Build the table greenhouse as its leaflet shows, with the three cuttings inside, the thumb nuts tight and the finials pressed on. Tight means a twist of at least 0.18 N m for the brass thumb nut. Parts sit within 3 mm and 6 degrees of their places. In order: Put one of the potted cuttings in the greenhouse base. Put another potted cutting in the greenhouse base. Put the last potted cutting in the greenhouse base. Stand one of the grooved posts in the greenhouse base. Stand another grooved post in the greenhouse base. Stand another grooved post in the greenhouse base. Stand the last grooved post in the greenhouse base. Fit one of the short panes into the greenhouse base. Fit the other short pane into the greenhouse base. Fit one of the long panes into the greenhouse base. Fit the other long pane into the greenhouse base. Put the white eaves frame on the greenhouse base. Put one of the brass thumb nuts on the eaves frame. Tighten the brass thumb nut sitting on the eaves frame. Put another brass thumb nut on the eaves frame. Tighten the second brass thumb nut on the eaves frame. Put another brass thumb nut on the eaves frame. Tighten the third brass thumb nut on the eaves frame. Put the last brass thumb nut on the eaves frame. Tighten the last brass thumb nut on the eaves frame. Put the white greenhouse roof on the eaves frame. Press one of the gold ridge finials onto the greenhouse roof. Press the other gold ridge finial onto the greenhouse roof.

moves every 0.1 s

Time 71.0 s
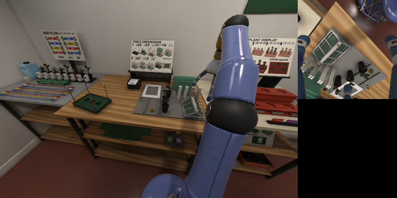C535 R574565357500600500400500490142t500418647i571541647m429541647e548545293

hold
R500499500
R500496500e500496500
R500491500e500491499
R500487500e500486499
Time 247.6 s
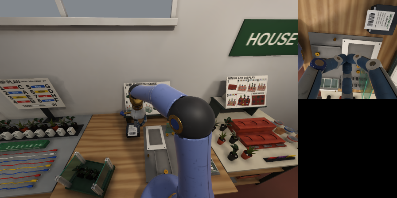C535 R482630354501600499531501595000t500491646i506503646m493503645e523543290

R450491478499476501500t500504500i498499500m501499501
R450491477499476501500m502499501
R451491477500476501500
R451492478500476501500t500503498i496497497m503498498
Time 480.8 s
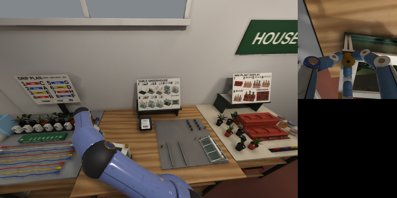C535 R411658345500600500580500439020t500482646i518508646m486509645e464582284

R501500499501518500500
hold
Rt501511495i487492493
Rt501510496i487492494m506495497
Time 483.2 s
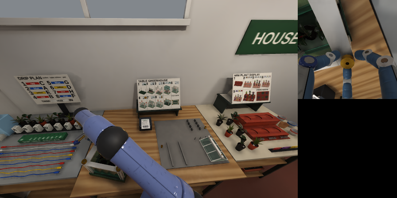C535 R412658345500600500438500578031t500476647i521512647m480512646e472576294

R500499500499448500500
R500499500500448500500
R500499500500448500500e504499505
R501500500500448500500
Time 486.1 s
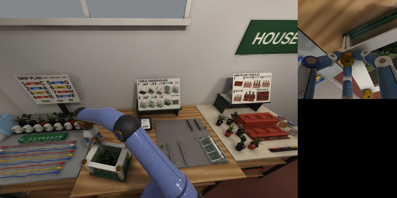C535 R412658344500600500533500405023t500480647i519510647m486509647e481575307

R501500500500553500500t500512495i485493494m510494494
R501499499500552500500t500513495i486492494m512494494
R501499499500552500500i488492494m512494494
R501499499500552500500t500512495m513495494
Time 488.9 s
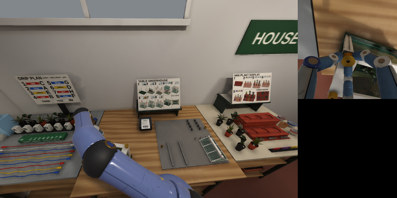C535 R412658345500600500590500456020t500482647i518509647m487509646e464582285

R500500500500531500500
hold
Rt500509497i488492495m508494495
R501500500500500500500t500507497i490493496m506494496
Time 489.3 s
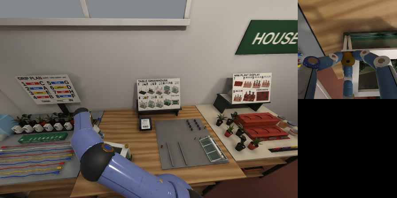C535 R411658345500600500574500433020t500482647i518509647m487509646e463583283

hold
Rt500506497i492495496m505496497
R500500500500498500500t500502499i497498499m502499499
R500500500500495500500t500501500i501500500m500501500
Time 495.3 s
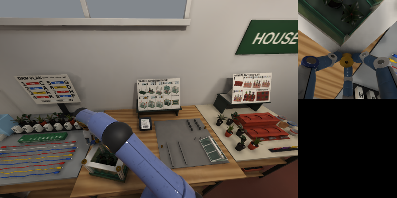C535 R412659345500600501400500506020t500480646i514510645m486510647e475575297

R502500498499553500500
R501500498500553500500
R501500498500552500500t500508496i493492495m510489493
R501500498500552501500
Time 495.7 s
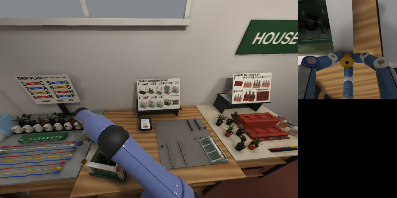C535 R412659345500600500434500575020t500481646i514511645m486511647e473576295

R501500498500552501500
R500500497500552500500
R500500497499552500500e492505490
R500500497500552500500
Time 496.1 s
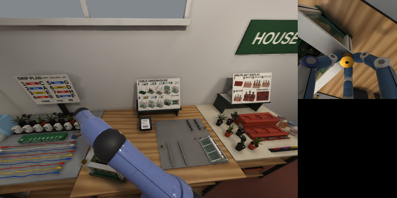C535 R412659345500600500506500600020t500481646i514511645m486510646e470577291

R500500497500552500500
R500500498500552501500
R499500498500552501500i492492496m511488493
R499500498500552500500
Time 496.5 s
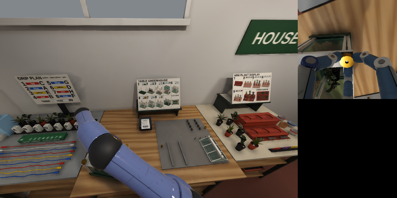C535 R412659345500600500575500566020t500481646i515510645m486510646e468578288

R499500498500552500500
R499500498500552500500m510489494
R499500498500552500500
R499500499500553500500e493507492
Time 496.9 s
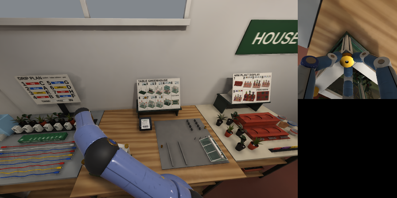C535 R412659345500600500600500494020t500480646i515510646m486510646e465580286

R499500499500553501500
R499500500500549501500
R499500500500530500500
Rm510488493
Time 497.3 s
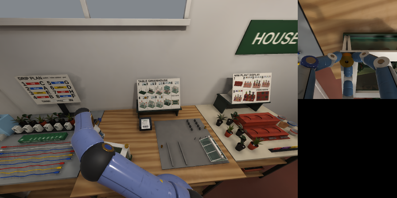C535 R412659345500600500575500434020t500480646i515510646m487510646e463583283

R500500500500501500500
hold
hold
R499500500500498500500t500507497i494495497m508492495
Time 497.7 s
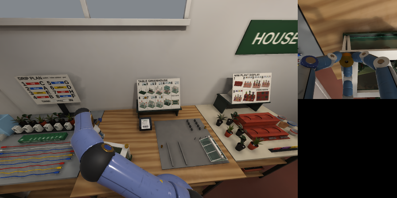C535 R412659345500600500575500433020t500480646i515510646m486509646e463583283

R499500500500495500500t500503499i498498499m503497498
R500500501500494500500t500499500i501500500m499500500
R500500501500491500500t500498500i501500500m499501500
R500500500500474500500t500498500i502500500m499501500
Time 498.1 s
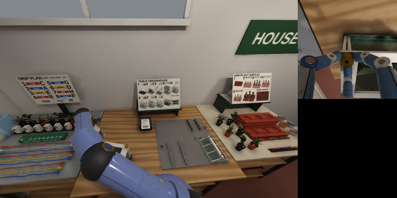C535 R412659345500600500580500440023t500478646i516511646m485510647e464582284

R500500500500455500500t500497500i502500500m498501500
R500500500500447500500t500499500e504496505
R500500500500445500500i501500499
R500500500500445500500t500501500
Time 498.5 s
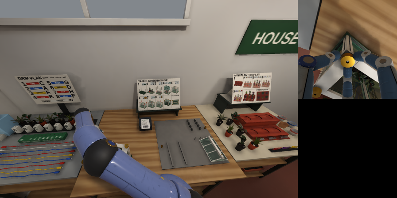C535 R412659345500600500600500499027t500476646i518511646m484510646e466580286

R501500500500445499500
R500500500500445499500
R499500500500445500500i500499500
R500500500500446500500m499501500
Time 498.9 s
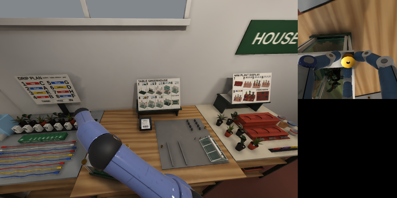C535 R412659345500600500561500580027t500477646i518512645m482510646e468578289

R501500500499446500500
R500500500499445500500e504498506
R500500500500445500500m500501500
R500500500500445500500
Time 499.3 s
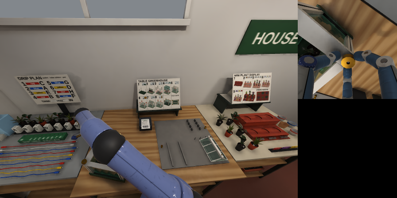C535 R412659345500600500483500599028t500477646i519511646m482511646e471577292

R500500500500445500500m501501500
R500499500500445499500m502501500
R501499500500446499500m501500500
R500500500500446500500
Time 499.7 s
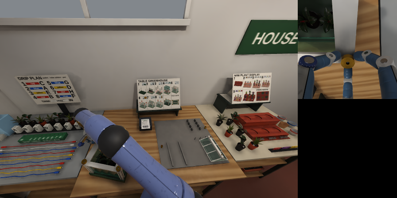C535 R412659345501600500416500555028t500477646i519511646m482512647e473575296

R500500500500445500500
R500499500500445500500
R500499500500446499500
R501500499500445499500
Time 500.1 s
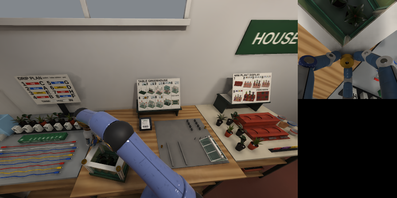C535 R412659345500600501403500476028t500477646i519511646m482512647e476575299

R501500500500445500500m500499500e505499506
R500500500500445500500m498500500
R500500499500449499500
R501500500500468499500
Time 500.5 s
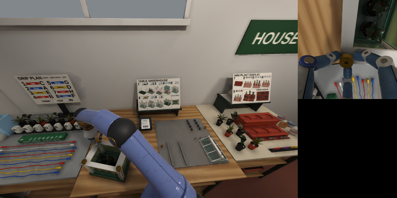C535 R412659345500600501450501413028t500477646i519511646m481512647e479574303

Rt500499500i501500501m498501500
R500499500i502501501m499500500
Rm499500500
Rt500502500i499499500m502498500
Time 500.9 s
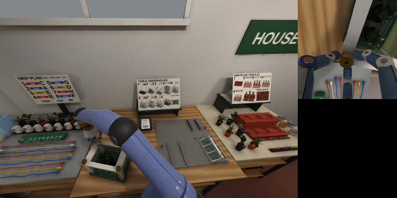C535 R412659345500600501459501409031t500477646i520512646m480512647e479575303

R500500500500502500500t500504500i496497500m504497500
R500500500500504500500
R500500500500505501500t500504500i496498500m504497500
R500500500500509501500t500499500i496498500m501500500
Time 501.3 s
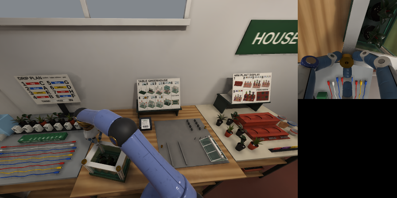C535 R412659345500600501455501411024t500480646i517510647m483510647e479574303

R500499500500527500500t500503499i496498498m505497498
R500500500500545500500t500510495i488493493m513492492
R500500500500553500500t500517492i481489488m521486487
R501499500500555501500t500518491i480489487m521485486
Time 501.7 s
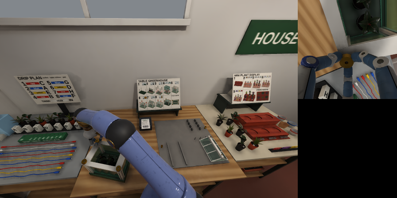C535 R412659345500600501414500449020t500481646i514508646m485511646e477575300

R501499500500555501500
R501499500500555500500m520484487
R501499500500555500500t500516492i481488488
R501499499500555501500m519483486e492501489
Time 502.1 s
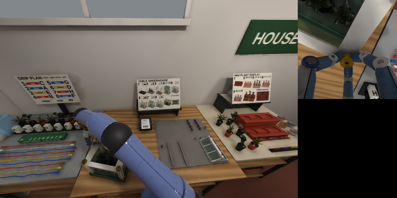C535 R412659345500600501402500519019t500482645i514509645m485511646e475575297

R502499499500555501500
R502499499500555500500
R502499499500555500500
R501499499500555500500
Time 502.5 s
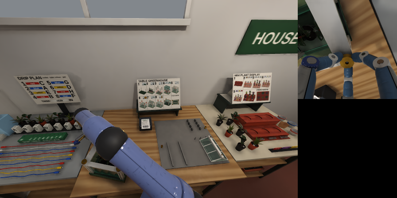C535 R412659345500600501457499590019t500482645i514509645m486511646e472576293

R502499499500555500500
R502499498500555501500m518482486
R501499498500555501500
R501499498500555500500
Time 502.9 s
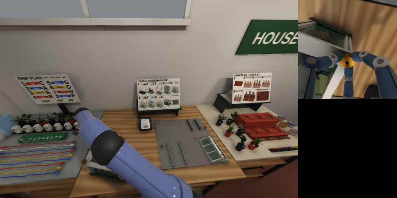C535 R412659345500600500537500593019t500482645i515508646m487512646e469577290

R501499498500556500500i479489487m516480487e492505490
R500499498500556500500
R500499498500555500500i477492487m513478488
R500500500500498500500i475494487m511477488
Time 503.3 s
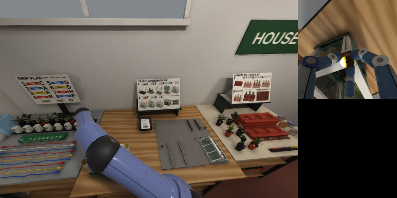C535 R412659345500600500593500536020t500481646i518503645m488512645e467580287

Ri474498487m512477487
hold
Ri477495488m519485487
hold
Rm521487487
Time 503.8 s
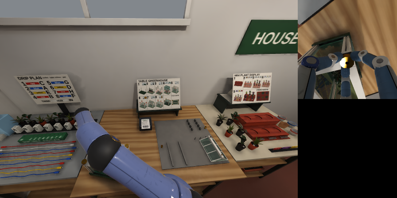C535 R412659345500600500583500556019t500482646i515506645m482505646e467579288

R502499498500501500500
R502499498500503500500
R502499499500504500500
R502498499500505500500
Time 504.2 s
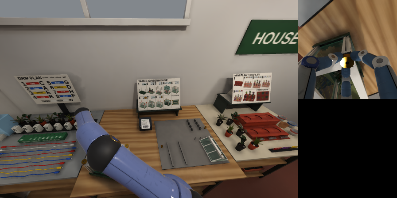C535 R412659345500600500586500551019t500482646i516506646m483506646e467579288

R502498498500520500500i476496488m521487487
R502498498500540500500
R501498498500552500500i475498487
R502499498500556500500i472501486m517481486
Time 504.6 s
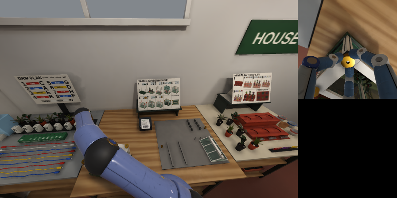C535 R412659345500600500600500494019t500483645i518500645m488513646e466580286

R502499498500557500500i471504486m515477486e493507491
R502498498500556500500i470508487m513475486
R501499499500479500500t501515492i470510487m511474486
Rt501515492m510472486
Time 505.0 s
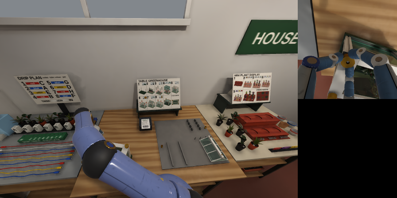C535 R412658345500600500597500477019t500483645i517502645m485511646e465582284

R501499499500480500500
hold
hold
Rt500508497i486502495m511490495
R500498497t500501500i500499500m501500500
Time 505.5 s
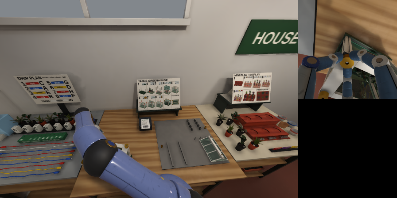C535 R412658345500600500598500482020t500482645i516504645m483510646e465581285

Rt500499500i501500500m499500500
R501496497t500499500i500501500m498500500
R503486498t500498499i500502499m497500499
R509476499t500498499i499503499m497501500
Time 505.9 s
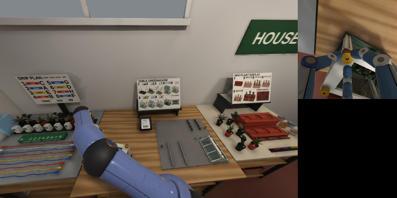C535 R413654345500600500598500481025t500480645i519504646m481511646e466580285

R526475500500499500500t500497499i500503499
R543480502500498500500t500497501i503505501
R552489501t500497501i503505501m498501500
R556497501500498499500i502505501
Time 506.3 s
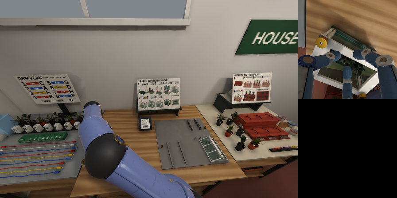C535 R431648345499600501599501483031t500476646i521509646m479512646e474566280

R556502501500497499500t500499501
R556504501499497499500t500499501
R557504501
R556504502500498499500
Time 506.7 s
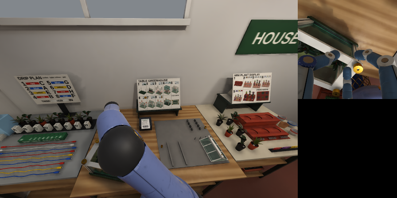C535 R455649346499600500599501486033t500475647i521512646m478512646e486555278

R556504502500497499500
R556505501
R556505501500498499500e521487500
R556504501500498499500
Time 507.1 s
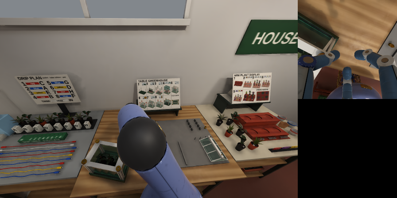C535 R479652346499600500599501490033t500475647i521512646m478512646e497549278

R556504502500498499500
R556504502500498499500
R556504501500498499500
R556504501500498499500
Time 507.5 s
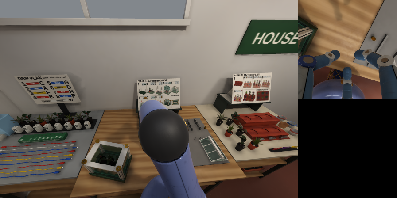C535 R501653347499600500600501492033t500475647i521512646m478512646e507544280

R556504502500498499500
R556504502500498499500
R555504502500498499500
R555504501500498499500
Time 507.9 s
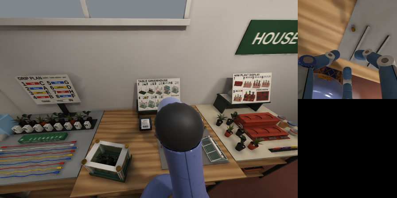C535 R525655348499600500600501495033t500475647i521512646m478512646e515543284

R556504501500498499500
R556504501500498499500
R556505501500498499500
R555505502500498499500
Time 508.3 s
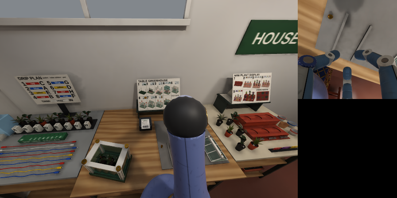C535 R552658348499600500600501499033t500475647i521512646m478512646e521544291

R555504502500498499500
R556504501500498499500e513511526
R556504501500498499500
R555504501500498499500
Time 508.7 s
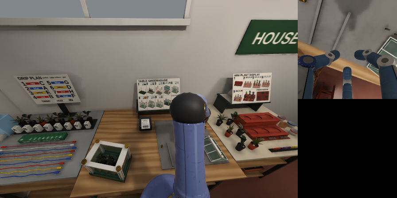C535 R576659349499600500600501502033t500475647i521512646m478512646e527548302

R555504501
R556505501500498499500
R555505501
R555504501500498500500
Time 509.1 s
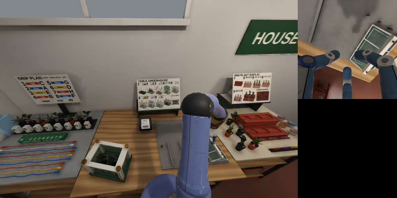C535 R600661349499600499600501504033t500475647i521512646m478512646e540555312

R556505501501498500500
R555507501501498499500
R551510501501498499500
R544514501
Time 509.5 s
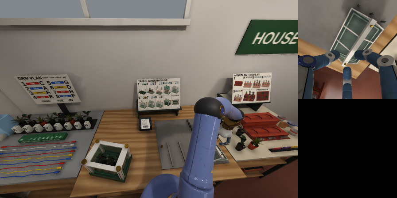C535 R623665350499600499600501508033t500475647i521512646m478512646e556564319

R529518501
R514518501
R504511501
hold
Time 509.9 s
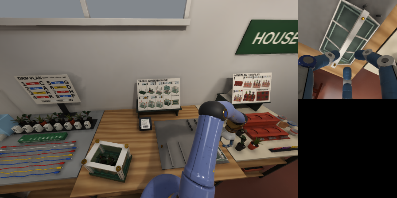C535 R629671350499600500600501508033t500475647i521512646m478512646e563571322

hold
hold
hold
R499509502500499500500
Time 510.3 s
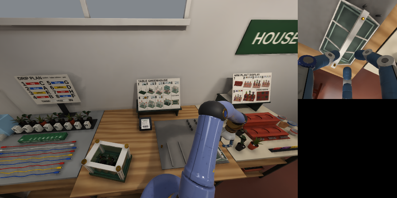C535 R629671350500600500600500508033t500475647i521512646m478512646e563570322

R498520504
R499526505e502515511
R499526503e503515510
R499522501
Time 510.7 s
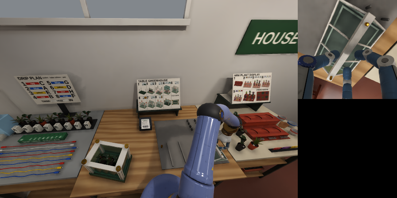C535 R628682351499600500600501509033t500475647i521512646m478512646e564576326

R500517500
R500509500
R500503500
hold
hold
